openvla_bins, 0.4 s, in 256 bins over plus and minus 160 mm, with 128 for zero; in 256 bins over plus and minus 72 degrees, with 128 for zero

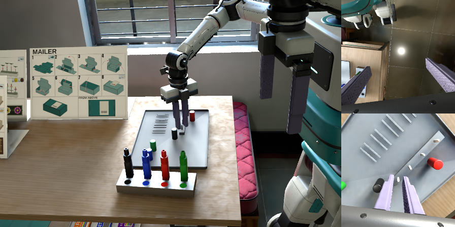R 42 40 1452, 8 86 50, 88 -30 38, 20. L 214 -10 761, 7 86 51, 16 49 -86, 128. Base. Camera 1591, -7 -86 -51

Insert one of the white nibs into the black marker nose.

128 129 129 128 128 129 40 128 128 128 128 128 128 255 128 128 128
